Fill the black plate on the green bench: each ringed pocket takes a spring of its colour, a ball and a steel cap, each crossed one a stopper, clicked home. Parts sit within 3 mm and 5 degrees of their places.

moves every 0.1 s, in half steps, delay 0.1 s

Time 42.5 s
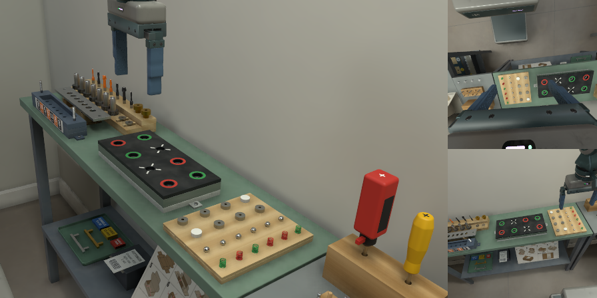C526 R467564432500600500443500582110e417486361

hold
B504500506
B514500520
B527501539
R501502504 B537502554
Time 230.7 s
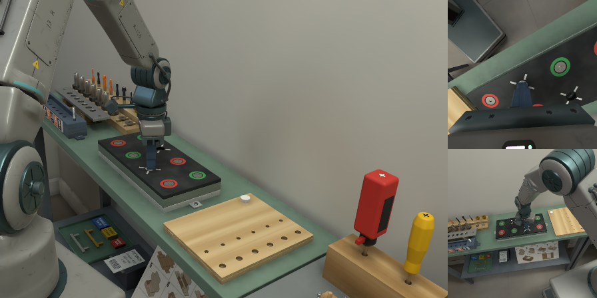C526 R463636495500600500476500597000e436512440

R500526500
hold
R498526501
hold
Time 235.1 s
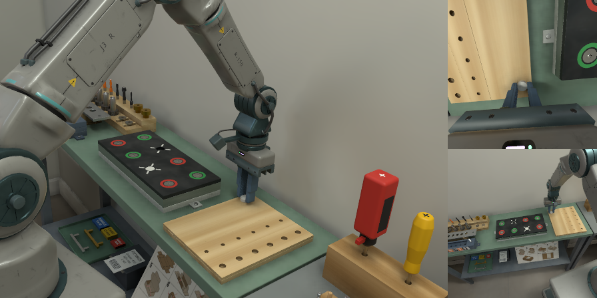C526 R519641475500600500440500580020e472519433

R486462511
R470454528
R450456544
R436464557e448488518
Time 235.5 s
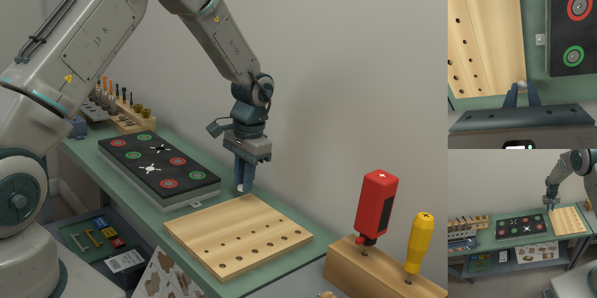C526 R515633479500600500441500580020e466515433

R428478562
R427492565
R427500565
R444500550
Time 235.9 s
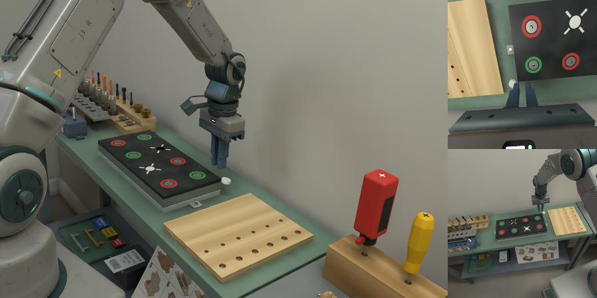C526 R499629493500600500440500580012e456515439

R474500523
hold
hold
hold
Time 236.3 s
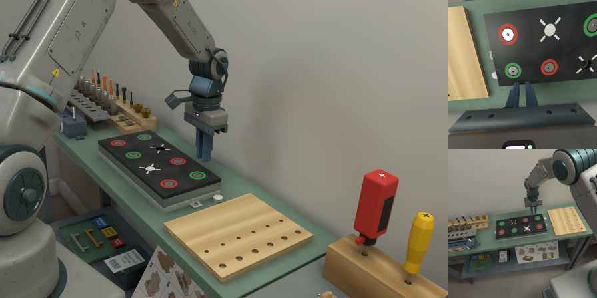C526 R494629497500600500440500580012e454516440

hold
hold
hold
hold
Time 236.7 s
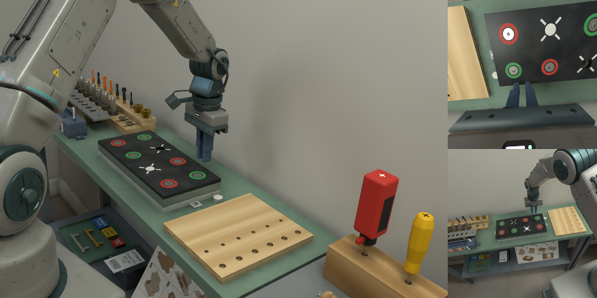C526 R494629497500600500440500580012e454516440

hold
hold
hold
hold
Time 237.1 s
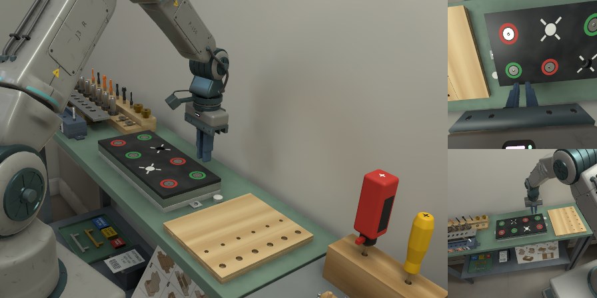C526 R494629497500600500440500580012e454516440

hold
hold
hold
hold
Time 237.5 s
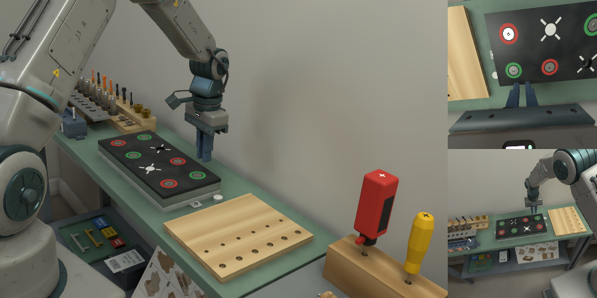C526 R494629497500600500440500580012e454516440

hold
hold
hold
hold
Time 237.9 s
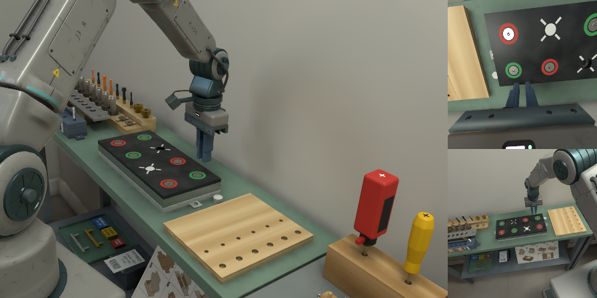C526 R494629497500600500440500580012e454516440

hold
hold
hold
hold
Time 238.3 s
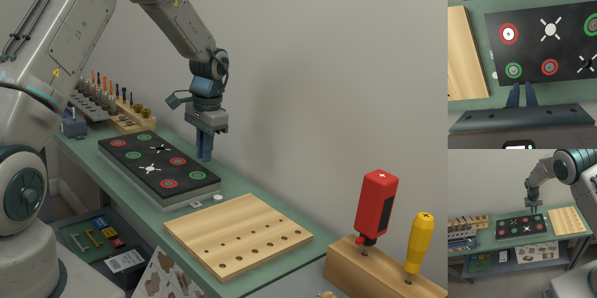C526 R494629497500600500440500580012e454516440

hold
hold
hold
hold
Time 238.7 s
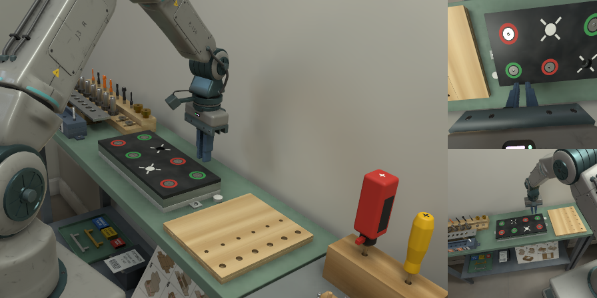C526 R494629497500600500440500580012e454516440

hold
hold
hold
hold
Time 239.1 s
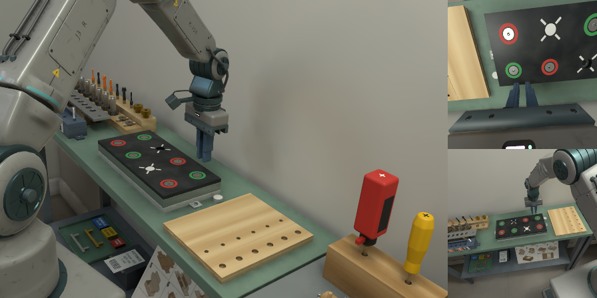C526 R494629497500600500440500580012e454516440

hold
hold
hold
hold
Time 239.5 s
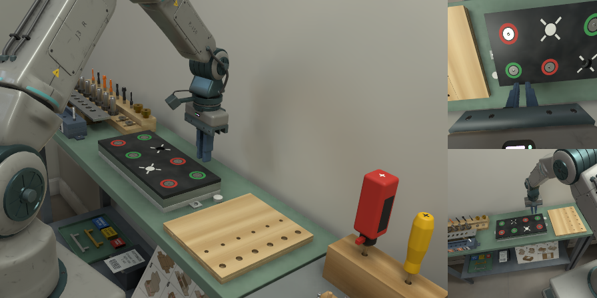C526 R494629497500600500440500580012e454516440

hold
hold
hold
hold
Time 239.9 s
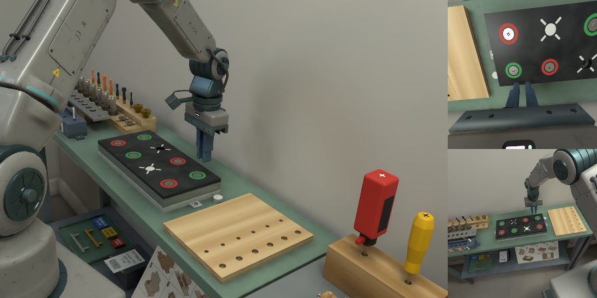C526 R494629497500600500440500580012e454516440

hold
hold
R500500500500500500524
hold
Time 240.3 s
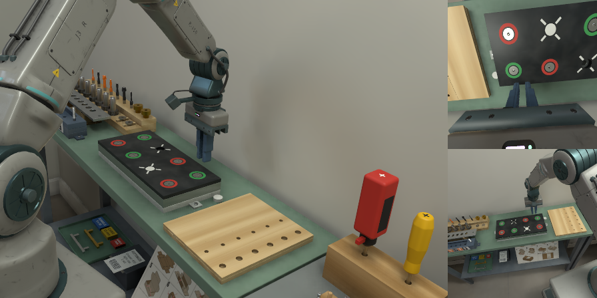C526 R494629497500600500440500580012e454516440

hold
hold
R500500500500498500500
R501500497500496500500
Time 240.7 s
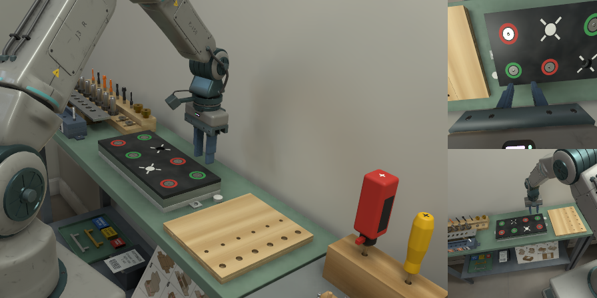C526 R494629497500600500440500580036e454516440

R503500493500488500500
R504498491500476500500
R507498489500470500500
R509500488500466500500
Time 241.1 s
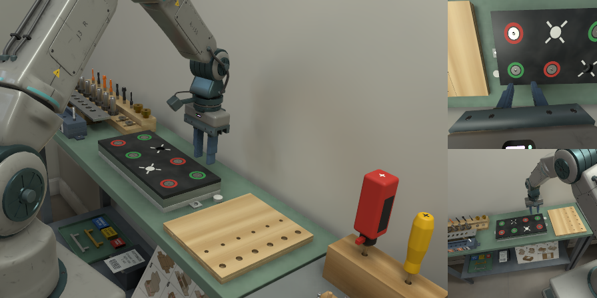C526 R494629496500600500430500572036e456515438

R508502486500464500500
R508500486500464500500
R506500487500464500500
R506500487500464500500
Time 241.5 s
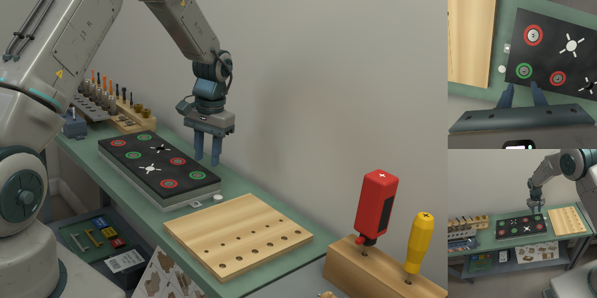C526 R496629493500600500414500551036e459514435

R508500486500464500500
R508498486500464500500
R508500486500464500500
R506500487500464500500
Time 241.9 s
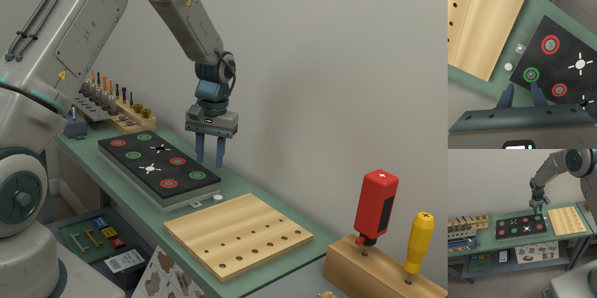C526 R498629490500600500403500525036e462513433

R506500487500464500500
R508500486500466500500
R508500486500466500500
R508500486500464500500
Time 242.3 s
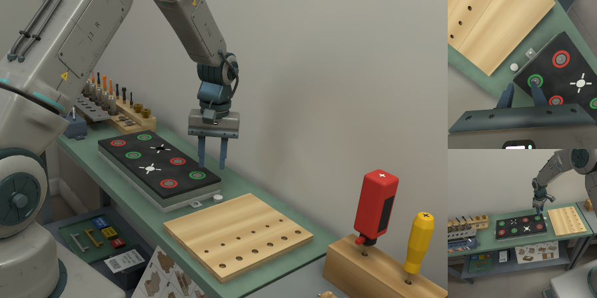C526 R499629487500600500400500499036e465512430

R506500487500464500500
R506500487500464500500
R509500488500464500500
R509500488500464500500
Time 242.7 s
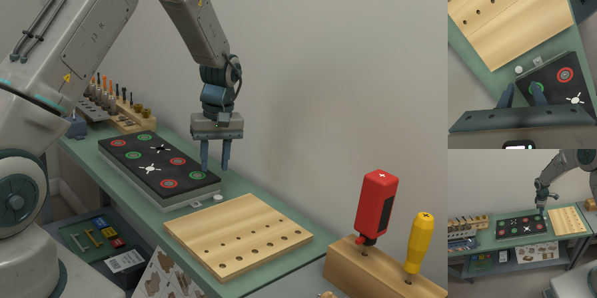C526 R501629485500600500404500471036e468511427

R506500487500466500500
R506502487500468500500
R505508490500472500500
R505514492500478500500
